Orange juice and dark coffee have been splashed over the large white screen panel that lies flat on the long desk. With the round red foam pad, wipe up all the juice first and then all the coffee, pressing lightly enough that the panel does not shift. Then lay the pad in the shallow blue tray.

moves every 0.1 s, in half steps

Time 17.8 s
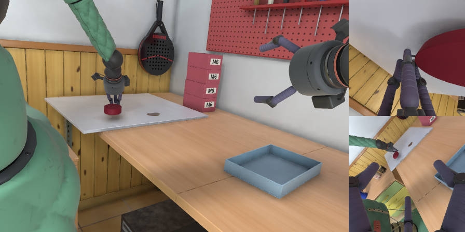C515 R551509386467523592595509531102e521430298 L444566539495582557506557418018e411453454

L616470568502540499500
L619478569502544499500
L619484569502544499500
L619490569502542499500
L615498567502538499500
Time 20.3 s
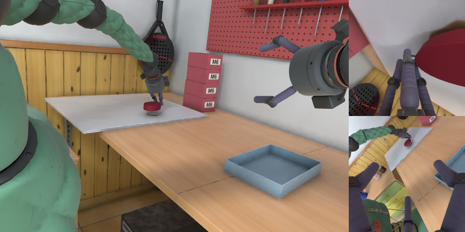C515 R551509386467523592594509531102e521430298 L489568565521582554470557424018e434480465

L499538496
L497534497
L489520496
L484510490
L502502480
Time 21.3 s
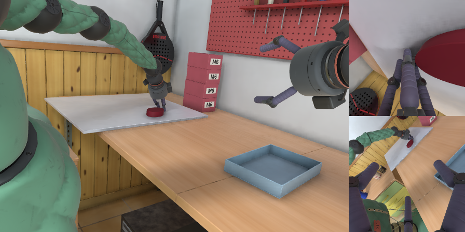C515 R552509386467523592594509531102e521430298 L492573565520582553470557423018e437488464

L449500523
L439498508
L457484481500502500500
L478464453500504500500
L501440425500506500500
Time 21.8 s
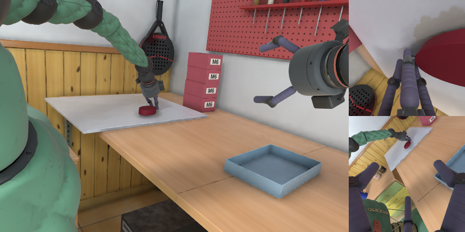C515 R551509386467523592594509531102e521430298 L484571564522582554470558424018e431480466

L511426404500510500500
L512430393498510501500
L510440394498510501500
L506456411
L501468430
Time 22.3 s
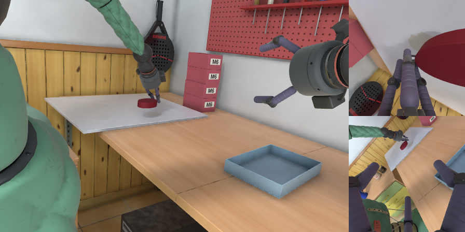C515 R551509386467523592594509532102e521430298 L486559545524582552465558426018e427456460

L497482458
hold
hold
hold
hold
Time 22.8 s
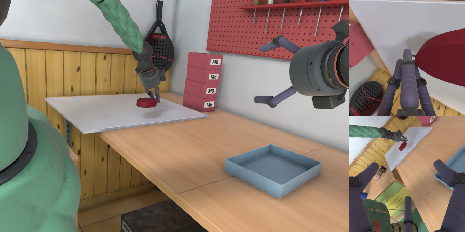C515 R552509386467523592594509531102e521430298 L486558540524582552465557426018e426452457

hold
L512494486500502500500
L527492470
L548492448500504500500e527492486
L564492433500504500500e536490481
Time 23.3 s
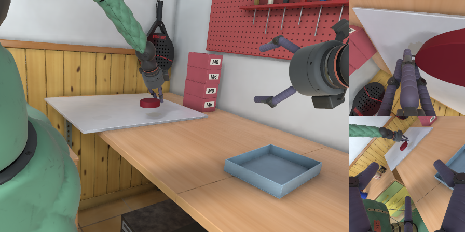C515 R551509386467523592594509531102e521430298 L491557535525582551464557427018e427451456

L579492416498506501500
L590492407498508501500
L595492404497510500500
L595492401496512501500
L595492401496512501500
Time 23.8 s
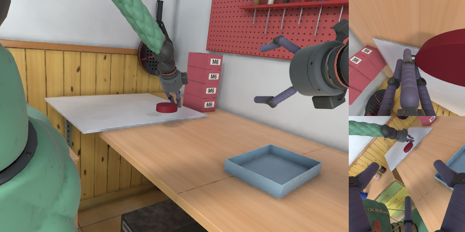C515 R552509386467523592594509531102e521430298 L509556518528583549459556428018e437449449

L596494400497514503500
L596496400498514501500
L596496402498516501500
L596496402499516498500
L596496402499516498500
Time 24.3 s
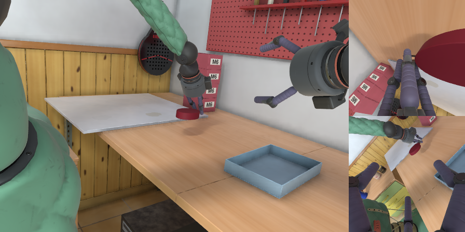C515 R552509386467523592594509531102e521430298 L532555495532584544450555433018e449449441

L596496402499516498500
L595498401500516500500
L596496402502516499500
L596498402502516499500
L596498402502516496500
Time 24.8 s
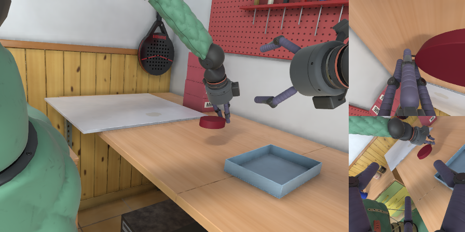C515 R552509386467523592595509531102e521430298 L554556474537584541443555439018e461452432

L595500404502514496500
L595502404502512496500
L595504404503512497500
L595506404503510497500
L593508405502510499500
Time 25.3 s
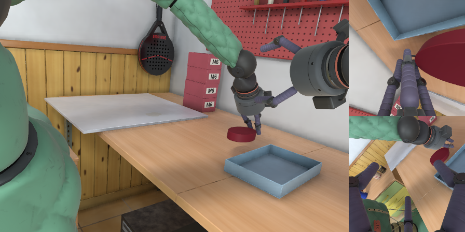C515 R552509386467523592595509531102e521430298 L575557453542582539439557445018e474459420

L590512407500506497500
L584518412500506497500
L563530432
L543540455
L521552478
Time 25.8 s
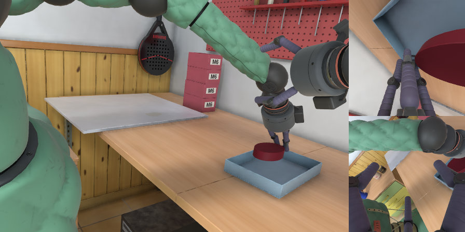C515 R552509385467523592595509531102e521430298 L589563438543582538437557447018e485472408

L507556492
L499552498
L494542499
L497528500
L494520499
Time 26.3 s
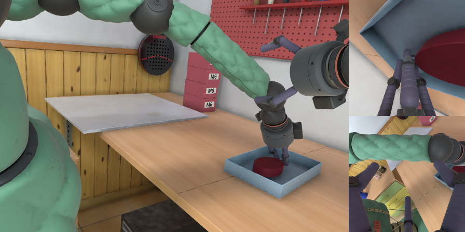C515 R552509386467523592595509531102e521430298 L590574437544582537438558447018e487481406

L496510501
hold
hold
hold
L497496500
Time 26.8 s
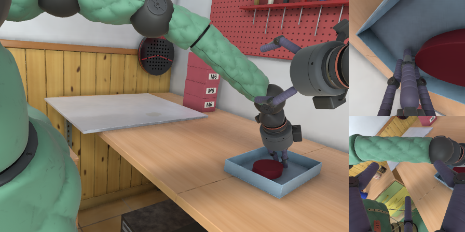C515 R552509386467523592594509531102e521430298 L590575437544582537438558447018e487483406

hold
L497496500500500500521
hold
hold
hold
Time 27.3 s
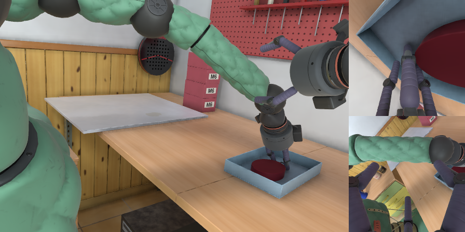C515 R552509386467523592594509531102e521430298 L591575437544582537438558447040e487483406

hold
hold
L494484499
L494464499
L492434499
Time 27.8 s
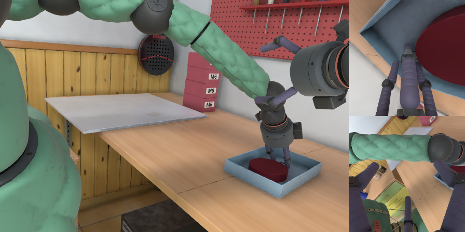C515 R552509386467523592594509531102e521430298 L590572437544582537438558447039e487481406

L488406497498500501500
L477386493498500501534
L463376489497500503500
L445384483495500504540
L433398480495498504540
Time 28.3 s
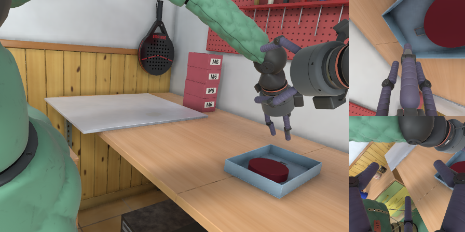C515 R552509385467523592594509531102e521430298 L584549435543583536437556447040e481460408

L428422478498500504540
L435446480500500503540
L450468486500500503540
L471486493498500501524
hold
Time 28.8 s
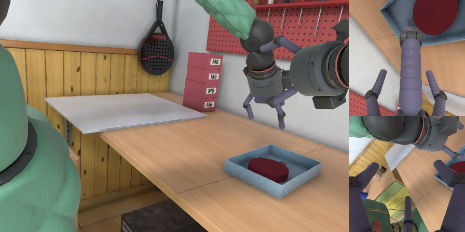C515 R552509385467523592594509531102e521430298 L574540432542583536436555446102e472445409

L494498499
hold
hold
hold
hold
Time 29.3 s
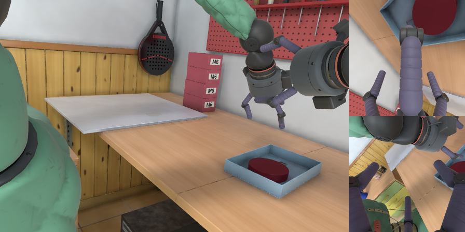C515 R552509386467523592594509531102e521430298 L574540432542583535436555446102e472445409

hold
hold
hold
L497496503
hold
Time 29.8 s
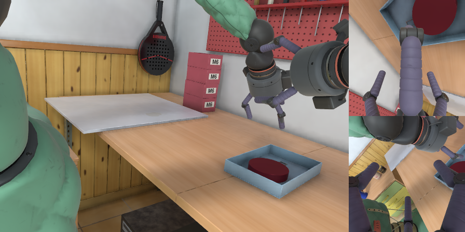C515 R552509386467523592594509531102e521430298 L574540432542583535436555446102e472445409

hold
hold
hold
hold
hold
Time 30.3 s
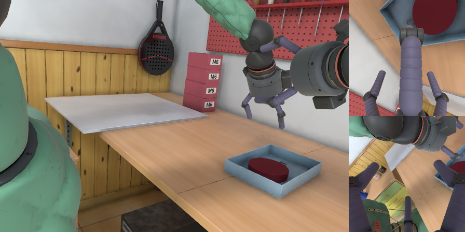C515 R552509386467523592594509531102e521430298 L574540432542583535436555446102e472445409

hold
hold
hold
hold
hold
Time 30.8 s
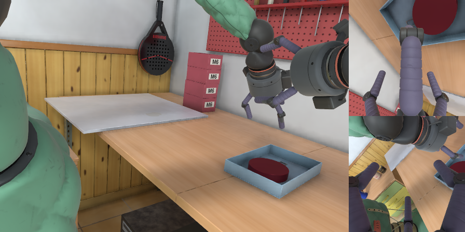C515 R552509386467523592594509531102e521430298 L574540432542583535436555446102e472445409

hold
hold
hold
hold
hold
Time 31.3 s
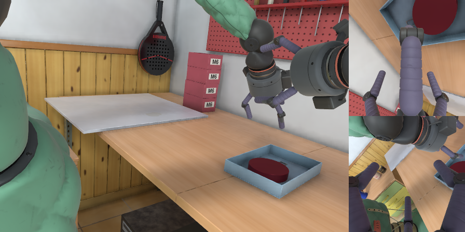C515 R552509386467523592594509531102e521430298 L574540432542583535436555446102e472445409

done
